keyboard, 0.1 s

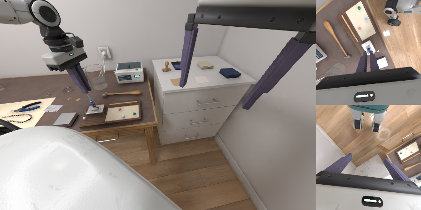R 123 140 195, 0 100 0, -83 0 55, 128. L -324 278 391, 0 100 0, -19 0 -98, 11. Camera 449, 0 69 72, 100 0 0

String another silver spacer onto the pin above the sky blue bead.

L> a2 w1 x4
